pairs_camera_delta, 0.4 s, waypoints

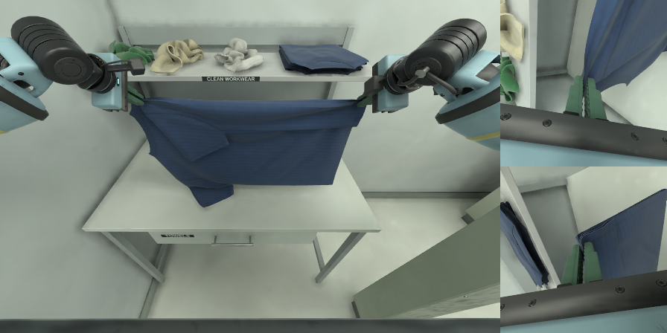R 313 -182 499, 2 -1 100, 1 100 0, 5. L -310 -185 496, 0 -2 100, 0 100 2, 5. Base. Head 0 43. Camera 1414, 0 -73 -68

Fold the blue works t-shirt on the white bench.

R: position x=+1 y=+0 z=+43 rotation rx=+0.7 ry=-0.1 rz=+0.0 grip=-2 | L: position x=+0 y=+0 z=+43 rotation rx=+0.7 ry=-0.1 rz=+0.1 grip=-5 | base forward=+0 left=+0 turn_left=+0.0
